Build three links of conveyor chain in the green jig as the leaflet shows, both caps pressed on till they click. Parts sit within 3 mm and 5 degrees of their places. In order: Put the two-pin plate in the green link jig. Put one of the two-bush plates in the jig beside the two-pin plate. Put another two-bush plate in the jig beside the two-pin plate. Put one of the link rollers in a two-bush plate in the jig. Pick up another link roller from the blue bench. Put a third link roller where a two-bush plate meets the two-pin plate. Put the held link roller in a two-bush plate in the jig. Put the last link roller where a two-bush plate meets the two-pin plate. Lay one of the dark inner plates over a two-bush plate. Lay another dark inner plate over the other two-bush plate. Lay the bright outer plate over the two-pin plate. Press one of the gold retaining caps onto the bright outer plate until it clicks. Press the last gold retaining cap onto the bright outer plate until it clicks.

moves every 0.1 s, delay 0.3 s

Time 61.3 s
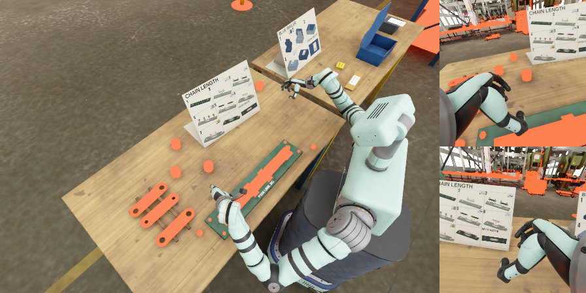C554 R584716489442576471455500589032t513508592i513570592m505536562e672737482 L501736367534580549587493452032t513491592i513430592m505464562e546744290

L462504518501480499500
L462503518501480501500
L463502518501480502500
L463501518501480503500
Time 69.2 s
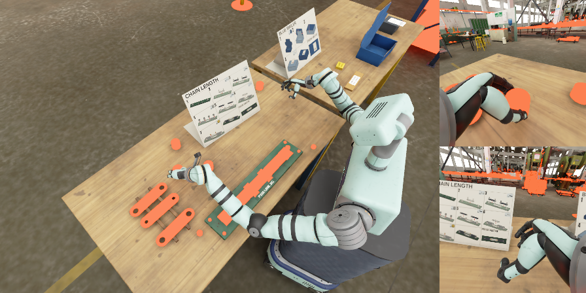C554 R584716490442576471455500589032t513508592i513570592m505536562e672737482 L456748394483577562597500526039t512488604i517436605m503436605e539739325

L538485465500509500500e512513462
L537486464500511499500
L537485463500513499500
L538485464500515499500
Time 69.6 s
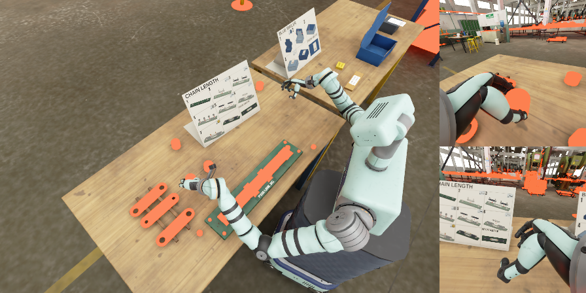C554 R584716489442576471455500589032t513508592i513570592m505536562e672737482 L473742379490577564599501514039t512488604i517436605m503436605e545748308

L537485465500516499500
L535486466500518499500
L534486467500519499500
L532488469500518499500t506462487i500525493m501515496e514494469
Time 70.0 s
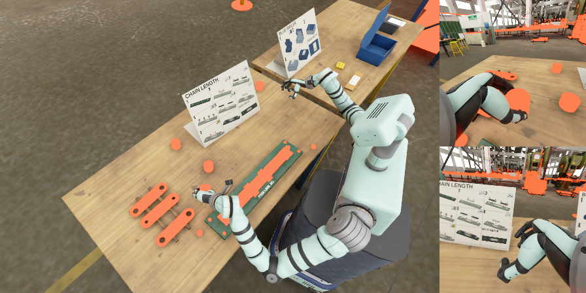C554 R584716489442576471455500589032t513508592i513570592m505536562e672737482 L489737364504577564600500493039t512488604i517436605m503436605e551749289

L529493473500517500500
L522501479500513500500
L513509487500508499500
L506510494
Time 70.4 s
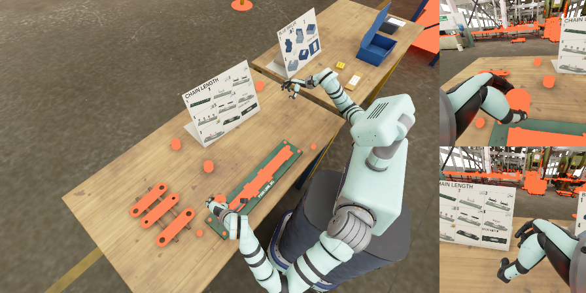C554 R584716489442576471455500589032t513508592i513570592m505536562e672737482 L504733350521577561595500468039t512488604i518436605m503437605e558747275

hold
L501499499
hold
hold
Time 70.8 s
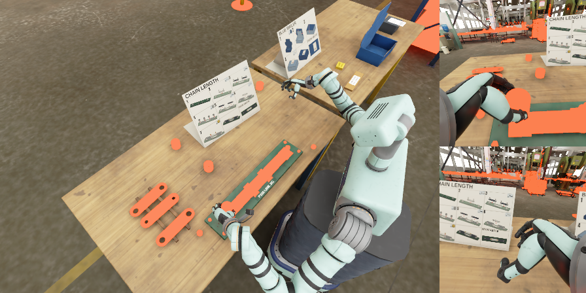C554 R584716489442576471455500589032t513508592i513570592m505536562e672737482 L507737347525577559592500461039t512488604i518436605m504437605e562749272

hold
hold
L501497500
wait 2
L501498500500501500500
L500499500501501499500
L500501500
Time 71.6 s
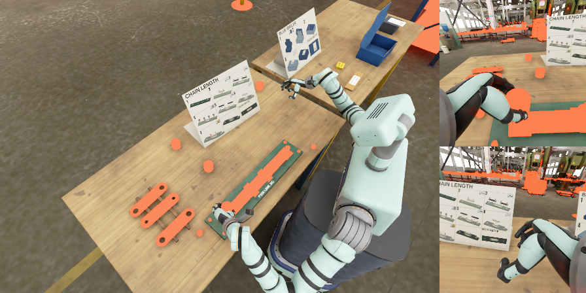C554 R584716489442576471455500589032t513508592i513570592m505536562e672737482 L507737347525577559592500461039t512488604i518436605m504437605e562748272

L501503499
L501504499
L501503500
L501504500
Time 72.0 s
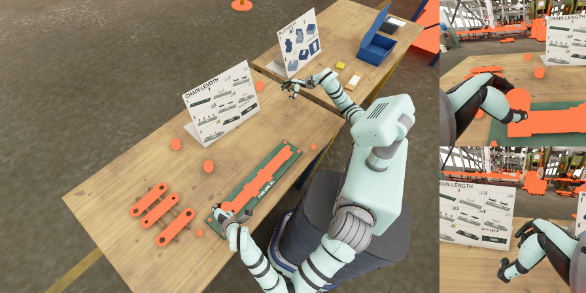C554 R584716489442576471455500589032t513508592i513570592m505536562e672737482 L507739347527576559592499460039t512488604i518436605m504437605e563749273

L501505499e504506505
L501507499t506462487e505508506
L501509499
L501510499
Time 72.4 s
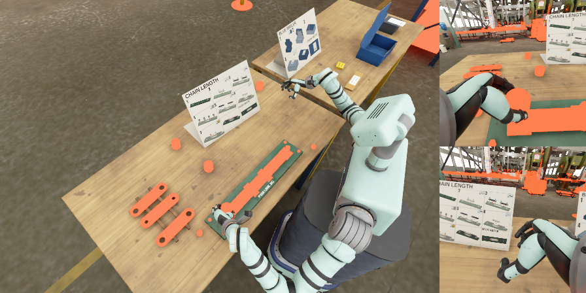C554 R584716489442576471455500589032t513508592i513570592m505536562e672737482 L507742347527576560592499460039t512488604i518436605m504437605e564751274

L501510499
L501510499
L502510500
L502509500
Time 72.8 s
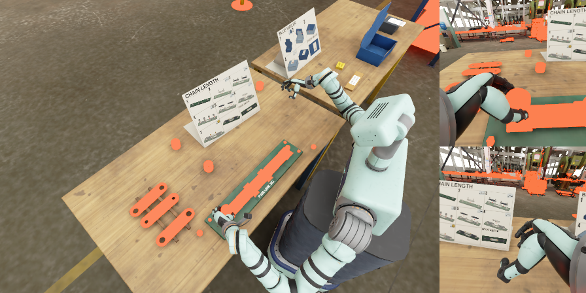C554 R584716489442576471455500589032t513508592i513570592m505536562e672737482 L507746347527576560592499460039t514488605i518436605m504437605e566754275

L501508500
hold
hold
hold
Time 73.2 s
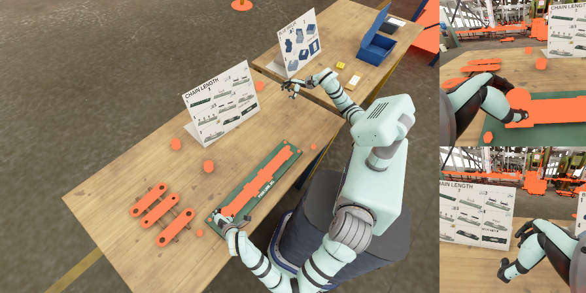C554 R584716489442576471455500589032t513508592i513570592m505536562e672737482 L507752347527576560592499460039t514488605i518436605m504437605e570757277

Ri500501501m500500501
Rt501497506i500505507m500501510
Rt502491511i502512512m499512530
Rt502485511i504515510m498532539
Rt499485505i505511504m499549530
Rt499492501i504504501m500537514
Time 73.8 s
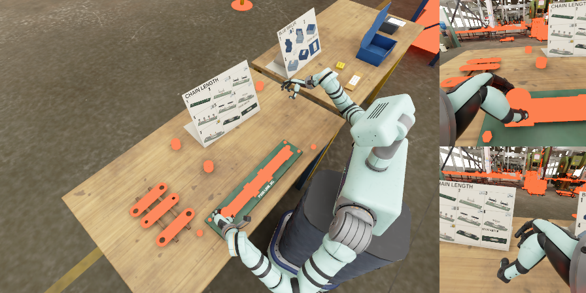C554 R584716489442576471455500589036t514506595i512574597m505536569e672737482 L507752347527576559592499460039t514488605i518436605m504437605e570757277

Rt498496499i502502499m500522501
Rm500511500
hold
R501500505500501500500t500509501i500496500m500495500 L502499500t502479496i499513497m500507498
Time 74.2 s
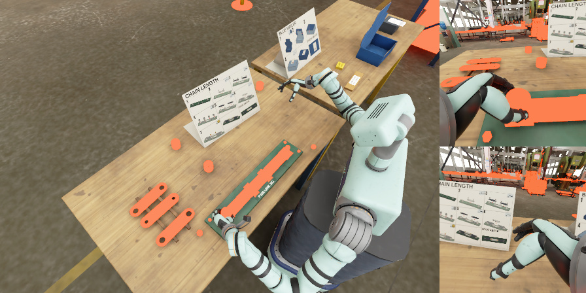C554 R584716489442576471455500589080t514491604i517588604m504579606e672737482 L507752347527576559592499460039t514488605i518436605m504437605e570757277

R500503514500502500500i500497500 Lt501500500i500501500m500501500
R499507526500504500500t500508501i500498500m500496500 L501493500t500501500i500499500m500499500
R498510538500507500500i500501499m500496500e490511495 L501483500t501501500i500499500m500499500e491494499
R497512545500508500500i500503498e486512495 L501473499t501501500i500498500m500498500e486489496
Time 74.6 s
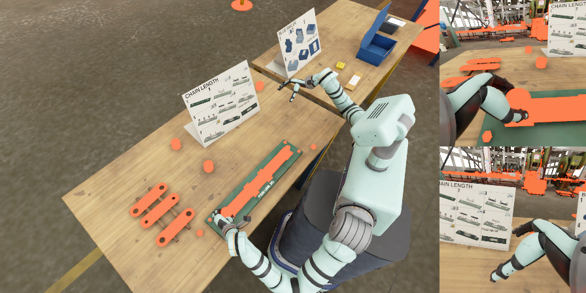C554 R584716490442577471455500589081t513492604i518584606m504588606e672737482 L507753347527576560592499460040t514488605i518436605m504437605e570757277

R497513548501508500500e485509496 L501466499t501502500i500498500m500498500e481482492
R497514550501508500500t500504501i500505499m499500500e485506498 L497464498500498500500t500506500i500492500m500492500e479479492
R496514550501507500500t500514500i500498500m500497500e483503499 L489466497500494500500t499509500i500488500m500488500e479479495
R496514550501507500500t500499500i500503499m500499500 L483470494500490500500t499509500i500489500m500489500e482481497
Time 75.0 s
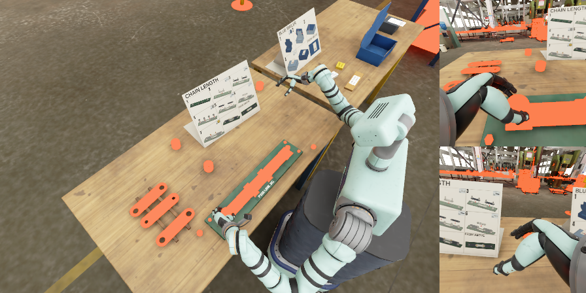C554 R583721506440576475463501593068t513499605i517579607m504580605e668741480 L507746347526576560592499460044t514491605i518434605m503434606e567754276

R497513550501506500500i500502499 L481474491500486501500t499505500i500494500e486484497
R497513550501505501500i500501498m500501500 L485476487500483501500e491487494
R497513551501505501500 L493477485500482501500e496486490
R497515549501504500500t500500499i501500500m500499500 L501478484500482501500e500485487
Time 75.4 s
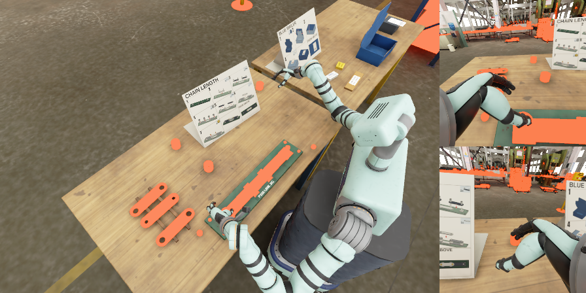C554 R580729531438577482473501596062t513505605i517580607m503578605e659741481 L501731346520576562596499471066t513500605i518422606m503422606e557743272

R497518544502503500500t500512501i500495502m500496500 L507478482500483500500e502484484
R498519533502503500500t500499500i500498500m500501500 L510481484500486500500t500499500
R499518519t500497500m500502500 L510487488500490500500
R500513508m500502500 L508492492500494500500
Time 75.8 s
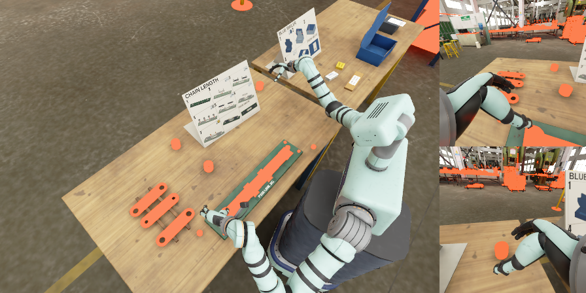C554 R579735551437576484477501597067t513500605i517581605m503579605e652736483 L498722340503577564600500495068t513501605i518421606m503421606e556738268

R501505502
Ri500501500 L501498498
hold
hold
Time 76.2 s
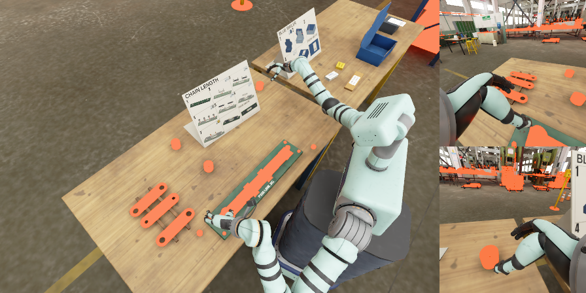C554 R578744561437577486479500598065t513501605i518578605m503579605e648734484 L501717335493576564599500511067t513500605i518421606m503421606e558733262

hold
hold
R500498498
hold
hold
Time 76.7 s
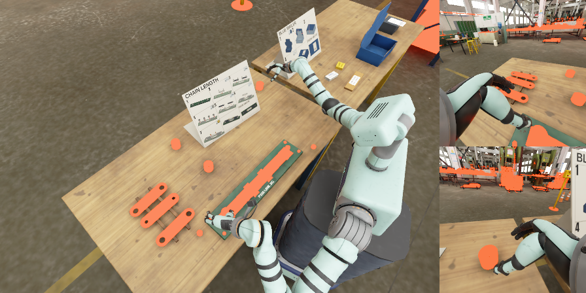C554 R578744561437577487479500598067t513500605i518579605m503579605e648734484 L501716335493577564599500512067t513500605i518421606m503421606e558733262

R501498499
hold
R500499499
R496505498
R490512498
R484519497
R481523495
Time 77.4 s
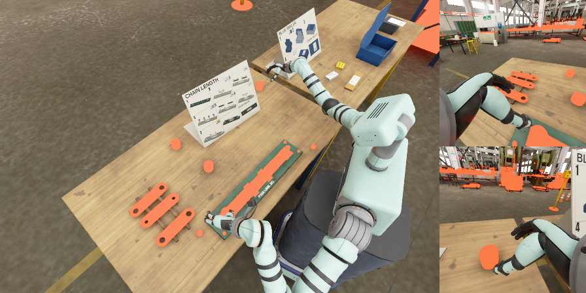C554 R578744561437577487479500598067t513500605i518579605m503579605e648734484 L501716335493577564599500512067t513500605i518421606m503421606e558733262

R483521495
R486516496
R490512496
R493508497
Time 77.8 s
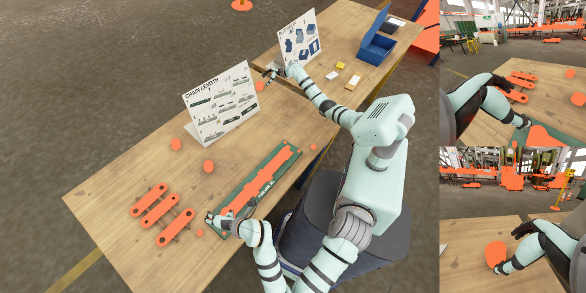C554 R570754560437577487479500598067t513500605i518579605m503579605e642736482 L501716335493577564599500512067t513500605i518421606m503421606e558733262

R497503499
R500500499
hold
hold
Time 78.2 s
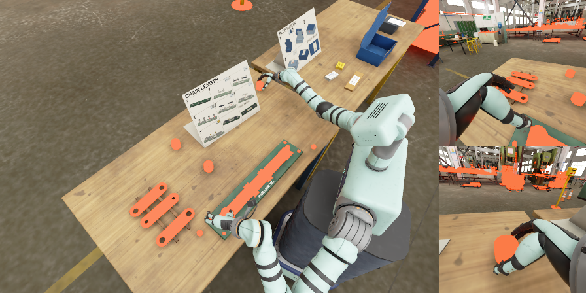C554 R566759559437577487479500598067t513500605i518579605m503579605e640737481 L501716335493577564599500512067t513500605i518421606m503421606e558733262

Rt500501500i500497500m500497500
Rt500503500i500495500m500495500
Rm500495500
Rt500503500i500495500m500495500
Rt500503500i500495500m500495500
Ri500495500m500495500
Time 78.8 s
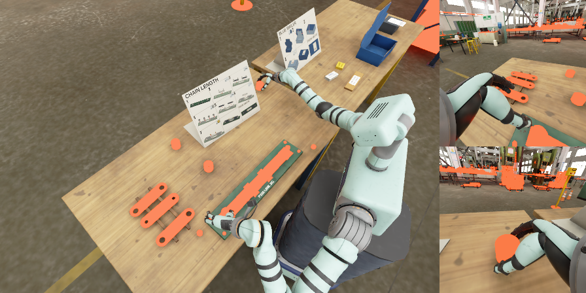C554 R566760559437577487479500598060t513502605i518575605m503575605e640737481 L501716335493577564599500511067t513500605i518421606m503421606e558733262

Rt500503500i500495500m500495500
Rt500503500i500495500m500495500
Ri500495500m500495500
Rt500503500i501500500m500495500
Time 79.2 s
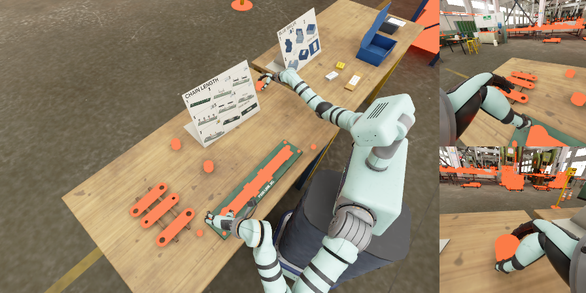C554 R566760559437577487479500598051t513505605i517569605m503569605e640737481 L501716335493577564599500511067t513500605i518421606m503421606e558733262

Rt500503500i500501500m500495500
Rt500504500m500500499
hold
Rt500506499i500495499m500496499
Rt501520497i500485498m500490498
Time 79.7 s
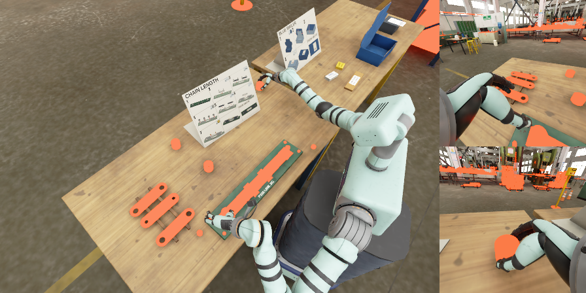C554 R566760559437577487479500598045t513508605i518567605m503564606e640737481 L501716335493577564599500511067t513500605i518421606m503421606e558733262

Rt503533491i500478495m500486496
Rt503536489i499477494m500485496
R501497499t503538487i499476493m501484495
R501495499
R501492499
R501489499m500483495
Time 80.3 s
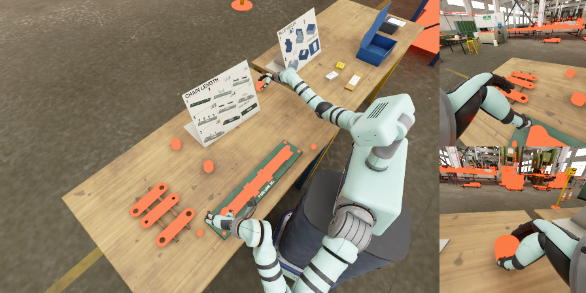C554 R566760559437577487479500598039t513511605i518564605m503563605e640737481 L501716335493577564599500511067t513500605i518421606m503421606e558733262

R501486499
R501482499
R501481499
R501483499
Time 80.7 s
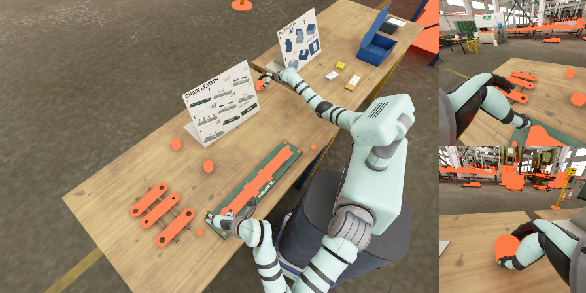C554 R566757559437577487479500598039t512512604i518564605m503563605e640736481 L501716335493577564599500511067t513500605i518421606m503421606e558733262

R502489499
R502494499499500501500
hold
R501497498500500500500
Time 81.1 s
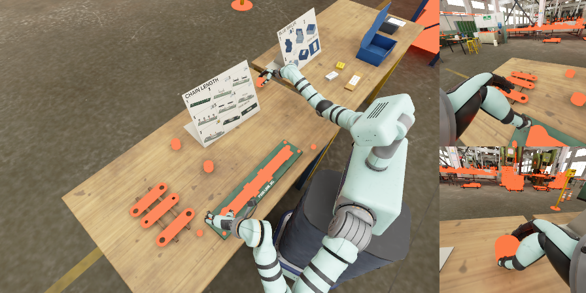C554 R565751559437577487480500598039t512512604i518564605m503563606e640734482 L501716335493577564599500511067t513500605i518421606m503421606e558733262

hold
hold
R501488497
R502479492500499500500
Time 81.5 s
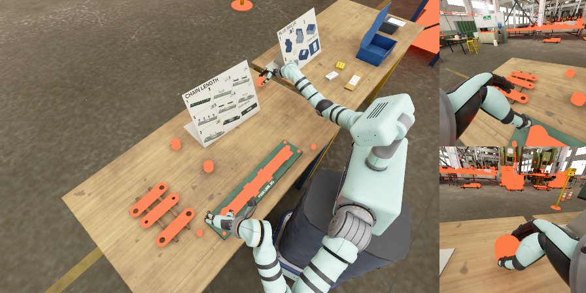C554 R566751559437576487480500598039t512512604i518564605m503563606e640734482 L501716335493577564599500511067t513500605i518421606m503421606e558733262

R504476480500497500500
R506479466500495500500
R507484456500493500500
R507488450500492500500
